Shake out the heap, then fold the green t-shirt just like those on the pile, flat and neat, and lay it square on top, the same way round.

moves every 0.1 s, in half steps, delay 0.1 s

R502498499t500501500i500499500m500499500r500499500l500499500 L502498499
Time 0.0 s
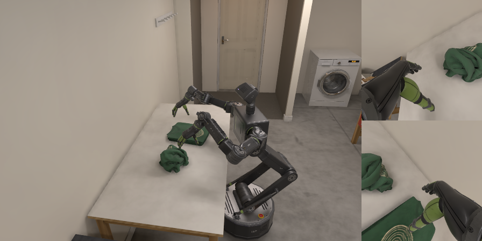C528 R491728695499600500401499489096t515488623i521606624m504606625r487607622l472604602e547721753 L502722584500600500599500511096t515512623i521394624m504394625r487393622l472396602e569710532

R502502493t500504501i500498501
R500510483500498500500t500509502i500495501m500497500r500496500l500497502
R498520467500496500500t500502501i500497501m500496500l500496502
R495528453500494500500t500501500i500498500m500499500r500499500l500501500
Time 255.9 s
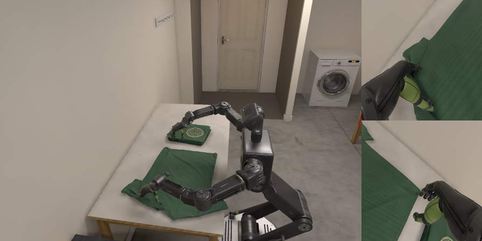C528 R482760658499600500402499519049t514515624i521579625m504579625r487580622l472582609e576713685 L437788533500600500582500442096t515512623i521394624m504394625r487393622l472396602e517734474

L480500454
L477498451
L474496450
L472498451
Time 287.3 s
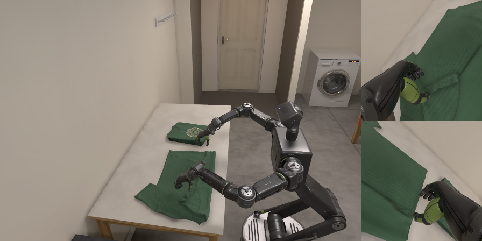C528 R531770646500600500402500520049t515514624i521579626m504579625r487580622l472582609e620716680 L494770536500600499581499441050t514486624i521421625m504420626r487420622l473418610e571730472

L504498500t501499500m500501500r500501500l500501500
L513498501502502499500
L524500501503502501500r500502500l500502500
L537504501501504502500t500494500i500503500m500502500
L546508502501506502500t500496500i500504500m500504500r500504500l500503500
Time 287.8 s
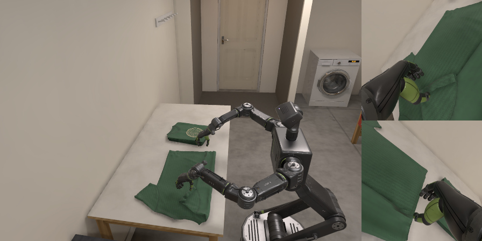C528 R531770646500600500402500519049t515514624i521579626m504579625r487580622l472582609e620716680 L496771536500600500580500440049t515485624i521421625m504421626r487421622l473419610e572730470

L551512504503508503500t500490499i500506499m500504499r500503500
L552516506503508503500t500498500i500504500m500504500r500504500l500503500
L546522504503508501500t500492499i500504500m500503500l500503500
L537526503503508501500t500500501m500504500r500504500l500503500
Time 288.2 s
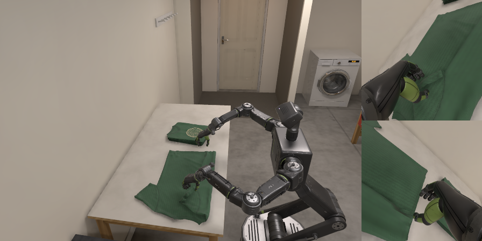C528 R531770646500600500402500520049t515514624i521579626m504579625r487580622l472582609e620716680 L506774537498600502577503436036t515477624i521427625m504426625r488425622l473422610e576733463

L524530501503508503500t500493499i500504499m500502499l500503500
L515532501503506501500t500502500i500499500m500501500
L508532499501504502500t500502500i500500501
L502530499i500499501
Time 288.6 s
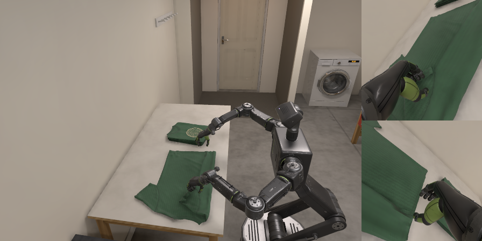C528 R531770646500600500402500520049t515514624i521579626m504579625r487580622l472582609e620716680 L512780538497600504573505432029t515473624i521430625m504429625r488429622l473426609e579736460

R502498499 L502526499
L503518501
L502508499
hold
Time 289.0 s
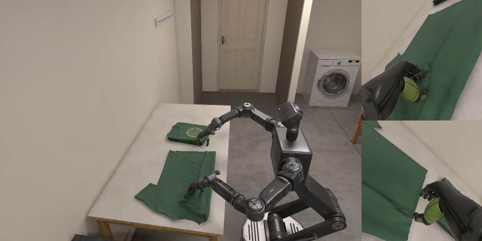C528 R531770646500600500402500520049t515514624i521579626m504579625r487580622l472582609e620716680 L512786538496600504573505432033t515477624i521429626m504429625r488429622l473426610e579739459

hold
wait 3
L502500499
hold
hold
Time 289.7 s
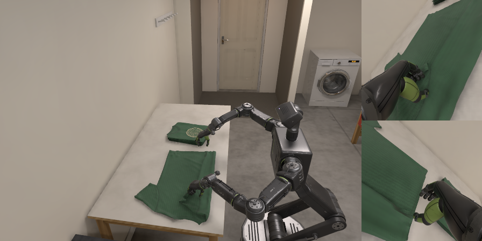C528 R531770646500600500402500519049t515514624i521579626m504579625r487580622l472582609e620716680 L512787537496600504573506432033t515477624i521429626m504429625r488429622l473426610e579739459

hold
L501500502t500503500i500498500m500498500r500497500l500498500
L500500504
L498500505t500505500i500495500m500495500r500495500l500495500
L497500503
L497500503t500506500i500495500m500495500r500495500l500495500
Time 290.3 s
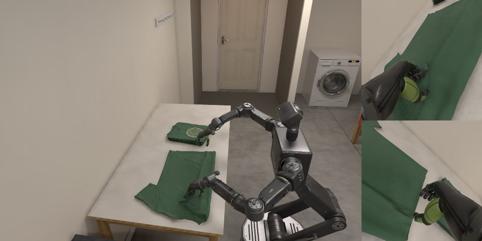C528 R531770646500600500402500520049t515514624i521579626m504579625r487580622l472582609e620716680 L511788538496600504573505432038t515480624i521426626m504426625r488425622l473424610e579739460

L497500503
L498498505t500506500i500495500m500495500r500495500l500495500
L498498505t500505500
L497498503t500507500i500494500m500495500r500495500l500495500
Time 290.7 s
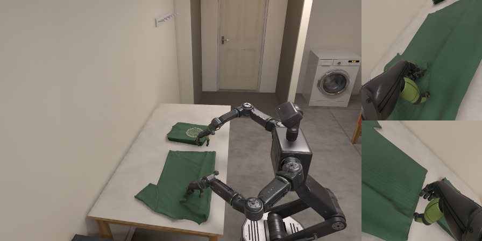C528 R531770646500600500402500520049t515514624i521579626m504579625r487580622l472582609e620716680 L510788539496600504573505432049t515485624i521421626m504421625r487420622l472418610e578739461

L497500503t500507500
L497498503t500509500i500495500m500495500r500495500l500496500
L497498503
L497498503t501509500i500495500m500495500r500495500l500496499
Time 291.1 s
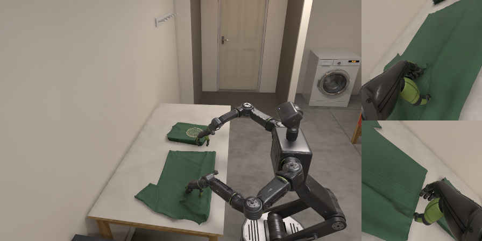C528 R531770646500600500402500520049t515514624i521579626m504579625r487580622l472582609e620716680 L509788540496600504573505432062t515493624i521415626m504416625r487415622l472412610e577740463

L497500503m500496500r500496500l500497499
L498500505t501508500i500495500m500494500r500494500l500495498
L498498505m500496500
L497498503t500508499i500495500m500495500r500495500l500495498
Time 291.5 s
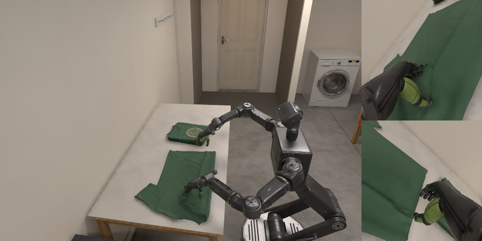C528 R531770646500600500402500520049t515514624i521579626m504579625r487580622l472582609e620716680 L508788541496600504573505432076t515501624i521410626m504410625r487409622l472408608e577740464

L497498503
L497498503t500507499i500495500m500495500r500495500l500495498
L497498503
L497498503t500506499i500495500m500495500r500495500l500496498
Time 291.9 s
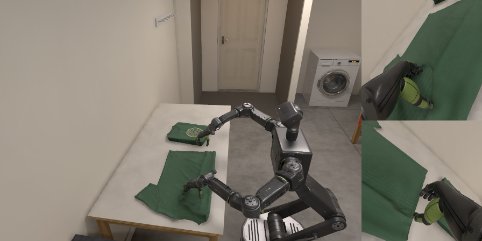C528 R531770646500600500402500520049t515514624i521579626m504579625r487580622l472582609e620716680 L507788542496600504573505432088t515508624i521404626m504404625r487404622l472403606e576740465

L497498503
L497498503t500504498i500495499m500495500r500495500l500496498
L497498503500500500500
L497498503t501504498i500496499m500494500r500495499l500496498
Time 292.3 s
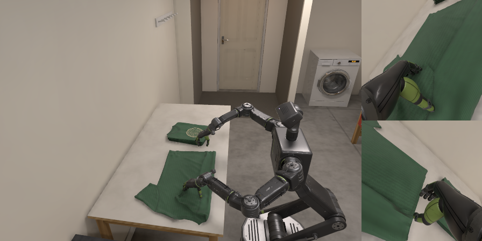C528 R531770646500600500402500520049t515514624i521579626m504579625r487580622l472582609e620716680 L506788543496600504573505432096t515513623i521399626m504399625r487398622l472399604e575740466

L497498503t500501500i500497499
L499498503t500498502
L501498502t500496502r500499500
hold
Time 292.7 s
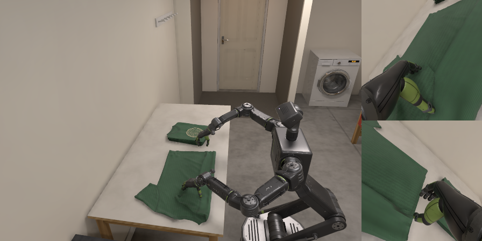C528 R531770646500600500402500520049t515514624i521579626m504579625r487580622l472582609e620716680 L505788544497600504573505432096t515516622i521395624m504394625r487394621l472396602e575740467

Lt500497501
hold
Lt500498501
hold
Lt500498501
L502494499t500497501m500501500
L502486499
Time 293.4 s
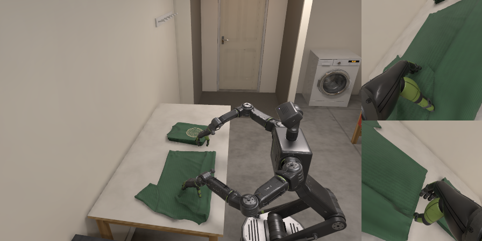C528 R531770646500600500402500520049t515514624i521579626m504579625r487580622l472582609e620716680 L505788544497600504573505432096t515512623i521395624m504393625r487393621l472396602e575740467

L502474499t500497501i500502501r500506500l500504502
L502462499t499500500i500501500m500501500r500502500l500501500
L500456500t500498501i500501501r500505500l500503502
L497458499500498500500t500491502i500504501m500503500r500504500l499501500
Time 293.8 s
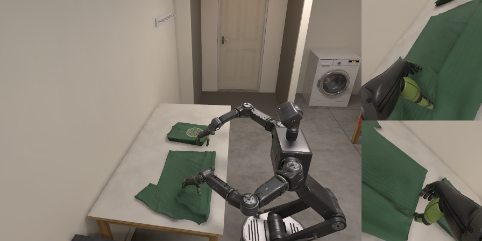C528 R531770646500600500402500519049t515514624i521579626m504579625r487580622l472582609e620716680 L505782544496600504573505432096t515510624i521396625m504395625r487396621l473401605e574738467

L493462498499496498500t500497501i500504501m500505500r500503500l499499500
L483466496497494499500i500502500m501500500
L470466494497492499500t500493501i500499500m500501500r500501500l500500501
L460470492499492496500t500499500i500495499m500504500r500502500l500499500
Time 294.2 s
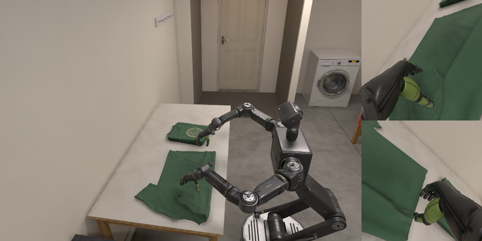C528 R531770646500600500402500519049t515514624i521579626m504579625r487580622l472582609e620716680 L502774543497600503575504434090t515506625i521404627m504397625r487400621l472400605e573735469

L451472491499494496500t500499499i500497498r500505500l500503501
L442476488497494499500t500501499i500499499m500505500l500503502
L439480487498494501500t500499499i500506499m500505500r500504500l500501501
L439486487498494501500t500497500m500505500l500503502
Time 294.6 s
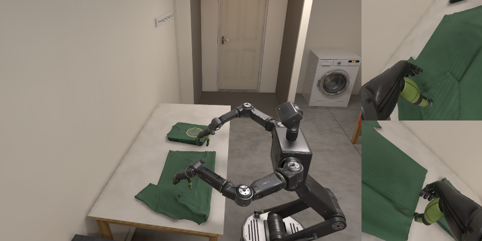C528 R531770646500600500402500520049t515514624i521579626m504579625r487580622l472582609e620716680 L490769541499600501578501438084t515502625i521404627m504403625r487405621l472403606e569732477

L446490489497494499500t500496500i500504498m500505500r500503500l500502501
L460494492t500490501i500497500l501503501
L476498494t500498500i500500499
L490498495t500493500i500506500m500502500
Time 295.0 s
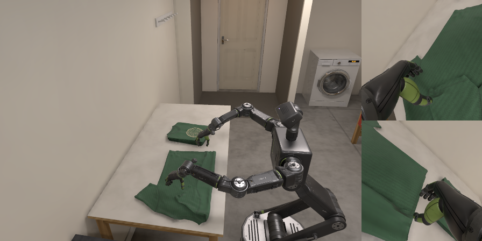C528 R531770646500600500402500520049t515514624i521579626m504579625r487580622l472582609e620716680 L480768539501600500580499440073t515496625i521406626m504408625r487408621l472406607e565729488

Lt500503499i500501499m500499500
Li500499500m500499500l500501501
Lm500499500
hold
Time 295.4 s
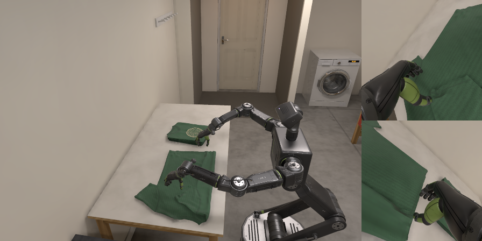C528 R531770646500600500402500519049t515514624i521579626m504579625r487580622l472582609e620716680 L479768539500600500580500440074t515497624i521408625m504408625r487408621l473406607e565729490

Ll499500500
Ll500499500 B505501500
B514502500
B525503499
B535504499
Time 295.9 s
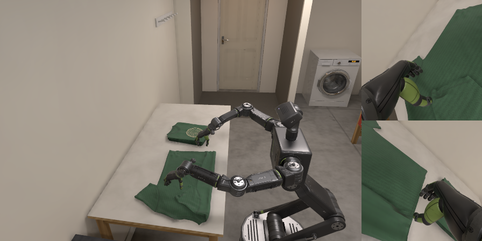C528 R529770646500600500402500520050t515514624i521579626m504579625r487580622l472582609e618716680 L477767539500600500580500441075t515498624i521408625m504408625r487408621l472406608e562729490

B543506499
B548507499
B551507499
B552507499
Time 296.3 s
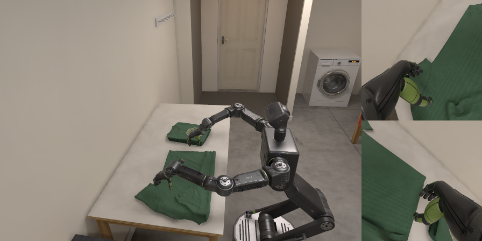C528 R510770648500600500402500520050t515514624i521579626m504579625r487580622l472582609e600716681 L458768541500600500580500440075t515498624i521408625m504408625r487408621l473407608e544729492

B550506499
B545506499
B539505499
B531504499
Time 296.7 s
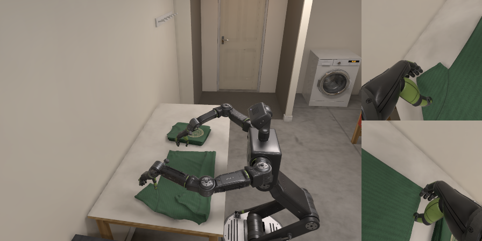C528 R488770649500600500402500520050t515514624i521579626m504579625r487580622l472582609e579716683 L436768543500600500580500440075t515498624i521408625m504408625r487408621l473407608e522729493

B522503499
B511502500
hold
hold
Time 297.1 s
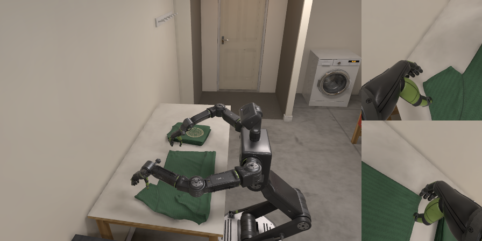C528 R478770650500600500402500520050t515514624i521579626m504579625r487580622l472582609e569716684 L425768544500600500580500440075t515498624i521408625m504408625r487408621l473407608e511729493

hold
hold
hold
hold
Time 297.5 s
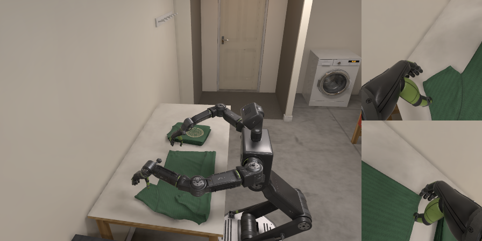C528 R479770650500600500402500520050t515514624i521579626m504579625r487580622l472582609e569716684 L426768543500600500580500440075t515498624i521408625m504408625r487408621l473407608e512729493

L504496499
hold
hold
R500498500i500501500 L502498499i500501500m500501500r500501500l499500500
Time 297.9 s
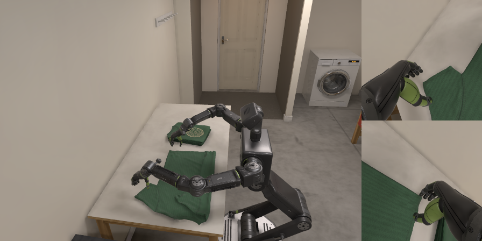C528 R479770650500600500402500520050t515514624i521579626m504579625r487580622l472582609e569716684 L426768543500600500580500440075t515498624i521408625m504408625r487408621l473407608e511729493

R494502502 L498502501
R489504504t500499500i500501500m500501500r500501500l500501500 L496506501t500499500m501500500r500503500l500501501
R484508508 L492512501t500492500i500503500m500502500
R477512513499500498500t500498500i500501500m500502500r500502500l500502500 L490516502500502500500t500495500i500505500m500505500r500504500l500503501
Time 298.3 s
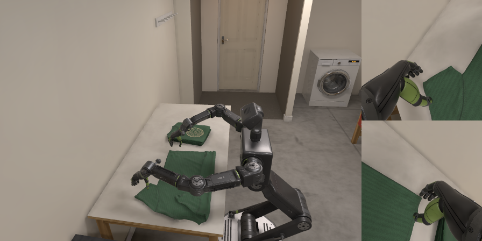C528 R477771651500600500402500520050t515514624i521580626m504579625r487580622l472582609e568716683 L425769543500600500580500440074t515498624i521409625m504409625r487409621l472409609e511729495

R473518515r500501500 L488522502
R475522512t500498500i500502500m500502500r500502500l500502500 L488526502t500494500i500504500m500502500r500505500l500505501
R478524511500498500500r500501500 L490530502501502502500t501481499i500509500m500504500
R481526507 L492530501t500497500i500502500m500501500r500504500l500503500
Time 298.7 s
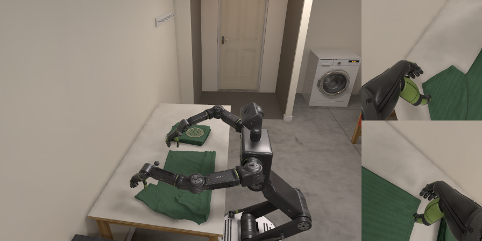C528 R472775654501600500402501520053t515512624i521581626m504581625r487582622l472584609e564718681 L422774544500600500579500439063t515492624i521414625m504413625r487413621l472412610e510730500

R487528505500500500500 L492532501t500491499i500507499m500506499
R490528502 L494532500500500500500t499508500i500499500m500503500
R494530500 L496530501
R496528500 L498526501
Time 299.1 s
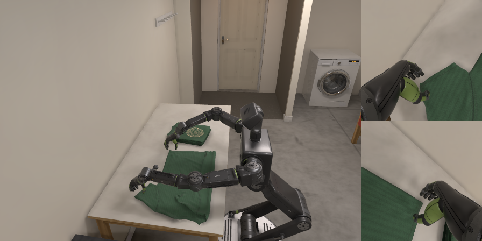C528 R468782655502600500402502519055t515512624i521582626m504582625r487582622l472585609e561722679 L420781545500600500579500438047t515482624i521421625m504418625r488417621l473415610e510733508

R500522500 L502520499
R502514499 L504512499e503494542
L506506498e501494532
Le502496516
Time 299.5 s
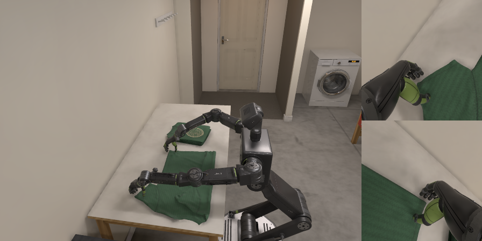C528 R467787655502600500402502519055t515512624i521582626m504582625r487582622l472585609e561724679 L419787545500600500579500439055t515488624i521418625m504418625r488417621l472415610e510732516

hold
R501498497
hold
hold
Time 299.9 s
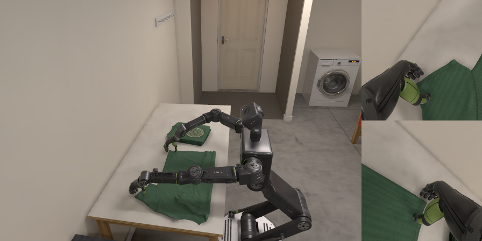C528 R467787655502600500402502519055t515512624i521582626m504582625r487582622l472585609e560724679 L419787545500600500579500438055t515489624i521418625m504418625r488417621l472415610e511732518

R502500499 L506498498
R504502499 L507502497
R504504499 L507504497
R504504499 L508504499
R504502499 L508502499
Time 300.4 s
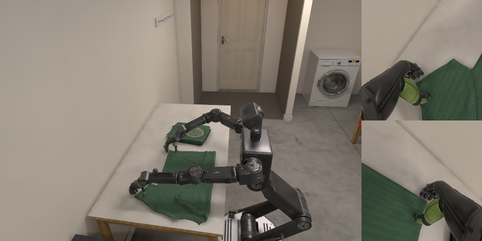C528 R467788655502600500402502519055t515512624i521582626m504582625r487582622l472585609e561725679 L419788545500600500579500438055t515489624i521418625m504418625r488417621l472415610e511732519

R504500499
L506498498
hold
R501498497 L506500498
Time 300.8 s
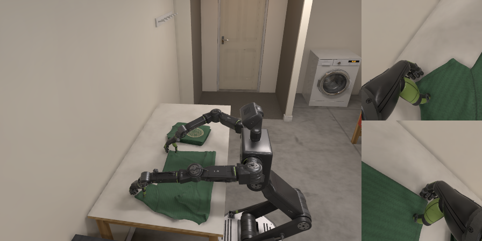C528 R468789655502600500402502519055t515512624i521582626m504582625r487582622l472585609e561725679 L419789545500600500579500438055t515489624i521418625m504418625r488417621l472415610e511731522

hold
R504498499t500504500i500498500m500499500r500494500l501494500 Lt500496500i500502500m500501500r500506500l500506500
R506498498t501509500i500496500m500498500 L506498498t501491500i500504500m500502500
Rt500504500i500498500m500499500l500495500 Lt500496500i500502500m500501500r500505500
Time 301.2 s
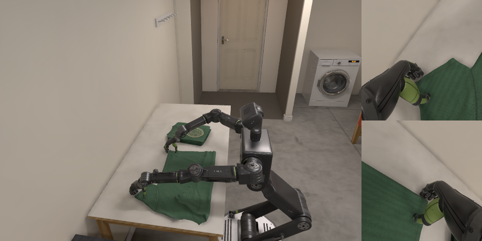C528 R468789655502600500402502519054t515512624i521581626m504582625r487581622l472583609e561725679 L419789545500600500579500438055t515488624i521418625m504418625r488419621l473417610e511731522

Rt500498500m500499500r500503500l500503500 Lt500501500m500501500r500498500l500497499
R502498499i500501500 L506498498i500499500
Rl500503500 Ll500497500
hold
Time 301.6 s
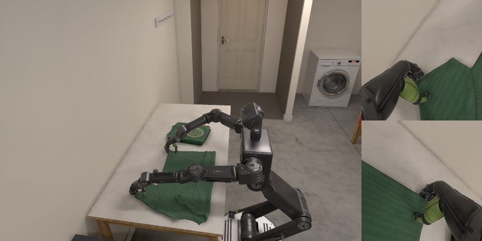C528 R468789655502600500402502519050t515515624i521579626m504580625r487580622l473582609e561725679 L419789545500600500579500438050t515485624i521420625m504419625r488421621l472418609e511731522

hold
R504498499t500504500i500498500r500494500l500494500 L505496496t500497500i500502500m500501500r500505500l500506500e494528446
R506500498t501511499i500494500m500497500 L510498494t501489499i500505499m500503499e497542403
R505500496t500504500i500498500m500499500 L515500490t500497500i500502500m500501500r500505500
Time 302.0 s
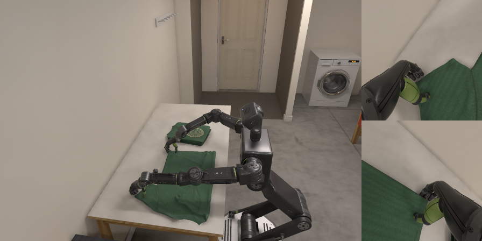C528 R468790656502600500402502519049t515515624i521579626m504580625r487578622l473579609e561725679 L419789545500600500579500438049t515484624i521421625m504420625r488422621l472421609e511733517

R507498495t501516497i500491498m500494499r500496500l500497500 L516502496t501488498i500507499m500504499r500503500l500503500
Rt502528492i499484496m500490498r500496500l500496500 L508498499t502477494i500513498m500508499r500503500l500503500
R506498500t503533489i499481496m500488498r500496500l500496500 L508498499t503467489i500519496m500512498r500503500
R506498500i499486497m500490498r500495500l500495500 Lt503473490i500516496m500511498r500505500l500504500
